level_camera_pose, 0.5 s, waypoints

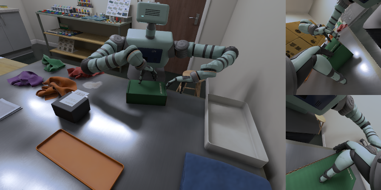R 55 422 719, 4 100 2, 88 -5 48, 81, tips 11 -12 103, 18 88 105, 1 88 105. L 211 445 670, -32 95 0, 95 32 -2, 81, tips 13 7 104, 18 -86 105, 4 -87 105. Base. Camera 509, 4 59 80, 100 -7 0
R514605430504600502588495548081t500500500i500500500m500500500 L553611417468595500595532498081t500500500i500500500m500500500 B500500500

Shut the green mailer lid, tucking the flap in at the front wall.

R514607430510599506587488548081t504503501i500501500m503502500 L553613417471596500596529497066m501514502
